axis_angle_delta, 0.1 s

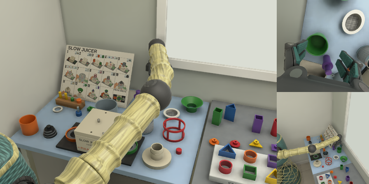R 1025 -223 110, -2 3 -100, -100 -3 2, 95. Base. Camera -293 -594 926, 80 28 -53, 32 -95 -1

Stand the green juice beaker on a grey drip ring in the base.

position: 2.3 -0.1 -0.5; rotation: -0.70 -0.25 -0.67 2.6; gripper: 9.7
base: 0.0 0.0 0.0
